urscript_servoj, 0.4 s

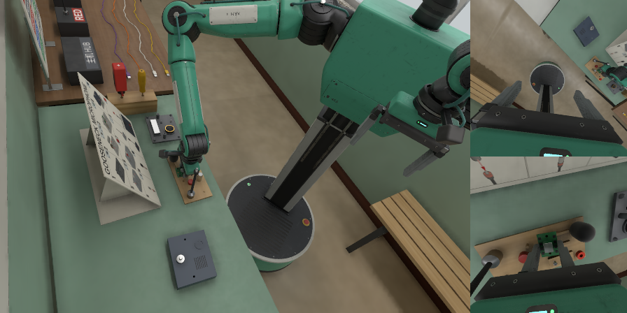R joints 59 60 -107 102 -120 65 89, 410 -402 29, -13 -18 -98, -55 -80 22, 36. L joints 108 28 -83 118 111 -96 92, 421 52 536, 0 0 -100, 0 -100 0, 110. Torso joints 786. Base. Camera 919 -108 866, -63 -16 -76, -51 83 25
servoj([1.0239, 1.0476, -1.8641, 1.7729, -2.0934, 1.1312, 1.5540]) # right
rq_move(171) # right
servoj([1.8836, 0.4910, -1.4424, 2.0671, 1.9456, -1.6762, 1.6143]) # left
rq_move(0) # left
set_torso([0.786])
set_base([0.000, 0.000, 0.0000])

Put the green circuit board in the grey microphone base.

servoj([1.0239, 1.0466, -1.8638, 1.7708, -2.0908, 1.1308, 1.5516]) # right
rq_move(255) # right
set_base([0.000, 0.000, 0.0002])
